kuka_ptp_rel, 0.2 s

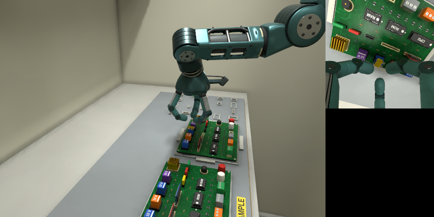R joints -40 29 59 -37 -103 -71, 447 227 72, 0 0 -100, -30 95 0, 24, tips 0 -20 137, 18 10 136, -18 10 136. Torso joints 826. Base. Camera 77 787 388, 60 -70 -38, -76 -65 0

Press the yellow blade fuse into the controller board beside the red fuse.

PTP_REL {A1 0.06, A2 -0.15, A3 1.95, A4 -0.28, A5 -1.38, A6 -1.17}
GRIP(24.3)
